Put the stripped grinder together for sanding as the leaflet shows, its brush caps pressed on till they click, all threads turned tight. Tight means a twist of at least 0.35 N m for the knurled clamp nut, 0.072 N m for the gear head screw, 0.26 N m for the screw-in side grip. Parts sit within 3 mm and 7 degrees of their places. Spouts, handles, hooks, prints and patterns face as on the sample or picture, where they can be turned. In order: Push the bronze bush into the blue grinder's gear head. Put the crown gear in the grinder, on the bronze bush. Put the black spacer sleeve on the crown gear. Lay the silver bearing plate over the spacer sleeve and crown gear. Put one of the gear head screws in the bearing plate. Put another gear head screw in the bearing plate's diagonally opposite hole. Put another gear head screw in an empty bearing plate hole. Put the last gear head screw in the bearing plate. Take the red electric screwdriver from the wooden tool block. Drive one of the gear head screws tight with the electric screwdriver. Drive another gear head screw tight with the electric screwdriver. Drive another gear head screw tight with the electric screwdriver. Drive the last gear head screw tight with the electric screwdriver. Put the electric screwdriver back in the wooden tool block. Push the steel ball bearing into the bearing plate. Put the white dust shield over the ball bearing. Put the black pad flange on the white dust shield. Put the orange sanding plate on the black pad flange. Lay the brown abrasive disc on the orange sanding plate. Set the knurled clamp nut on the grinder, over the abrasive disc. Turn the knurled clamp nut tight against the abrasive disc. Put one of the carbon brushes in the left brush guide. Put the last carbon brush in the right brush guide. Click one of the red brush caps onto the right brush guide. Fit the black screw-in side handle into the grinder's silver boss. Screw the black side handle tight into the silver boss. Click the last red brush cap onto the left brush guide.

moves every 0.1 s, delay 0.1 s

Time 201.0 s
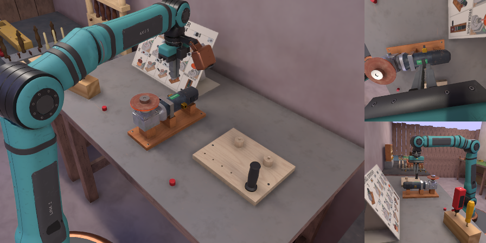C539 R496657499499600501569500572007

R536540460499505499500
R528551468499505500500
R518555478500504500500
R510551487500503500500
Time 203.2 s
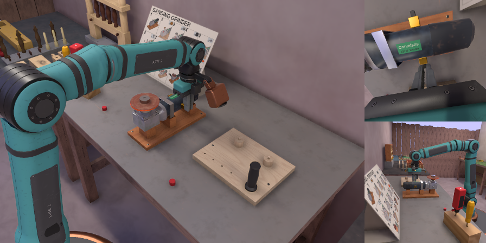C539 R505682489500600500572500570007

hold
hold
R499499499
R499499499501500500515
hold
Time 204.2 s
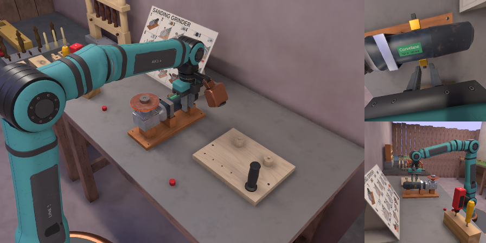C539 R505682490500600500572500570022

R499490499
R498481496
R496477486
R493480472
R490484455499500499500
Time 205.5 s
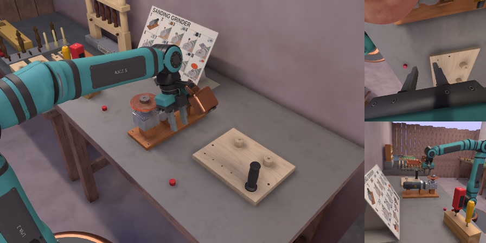C539 R497673448521596481569499572038

R489523434483497483500
R491534442483497483500
R493542452484498483500
R496544467486498485500
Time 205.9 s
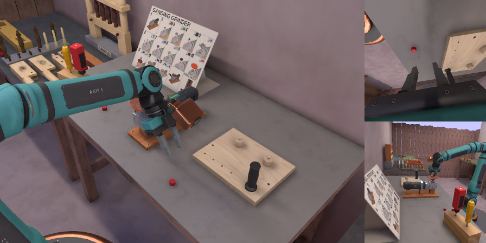C539 R493681424542583463566499575038

R498539481489498488500
R499526491493498493500
hold
R499504499499500499500
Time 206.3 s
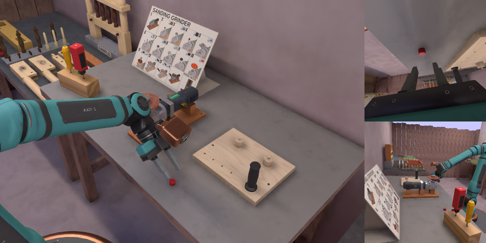C539 R493693417553571455565500576038

hold
hold
hold
hold
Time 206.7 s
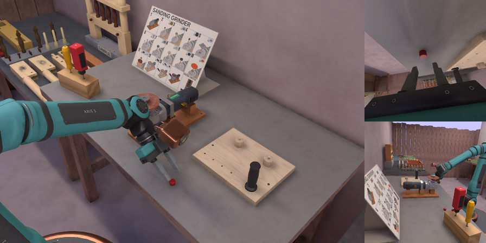C539 R493694417554571454565500576038

hold
R500500500
R500501500
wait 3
R500509500
R500519500
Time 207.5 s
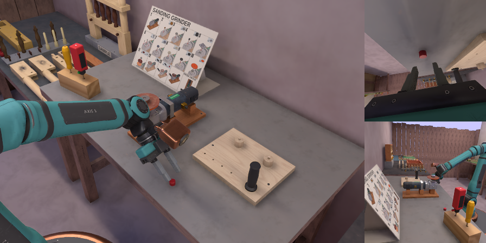C539 R493694417554571454565500576038

R500525500
R499523500
R499515500
hold
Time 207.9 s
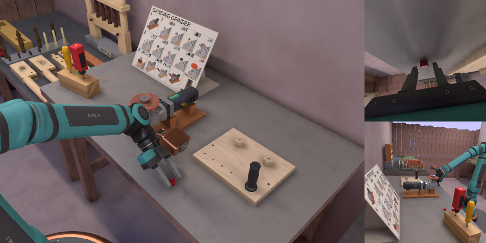C539 R493702417554571454565500576038

hold
hold
hold
R499500500500500500472
hold
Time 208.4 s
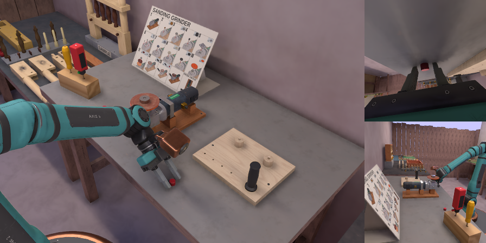C539 R493702417554571454565500576037

hold
R500500499
R500493500
R500481500
R500469503504503507500
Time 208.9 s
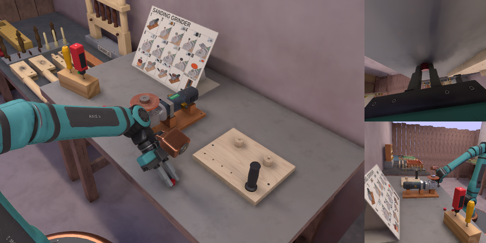C539 R493701417553571454565500576019

R501463509511506518500
R503462518518510529500
R507467529522511534500
R511473537523512536500
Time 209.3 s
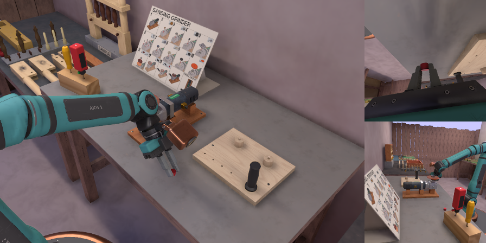C539 R493691420538583459569504572019

R514480543523512537500
R515485546523512537500
R515490548523512537500
R515492550523512537500
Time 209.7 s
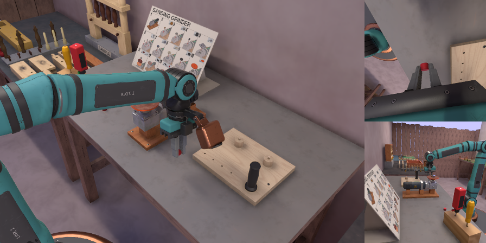C539 R498683435489598485575518564019

R515495551523512538500
R515496551524512538500
R515497551523513538500
R515498553520511533500
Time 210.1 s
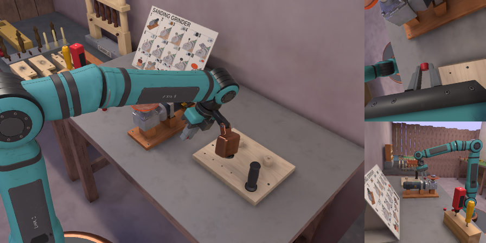C539 R503681450453588510573532561019

R516502556515508524500
R513505560509505514500
R508508564
R499508560
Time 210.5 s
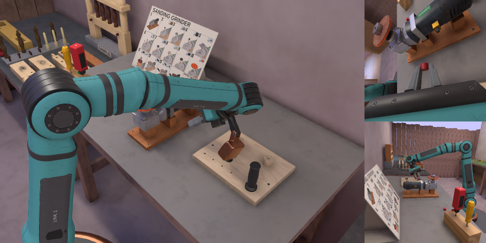C539 R509681471431565532567542561019

R489507550
R485504534
hold
R493501507
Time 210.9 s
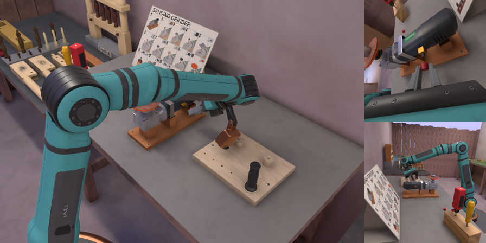C539 R508683486430564533567542561019

hold
hold
hold
R498500499
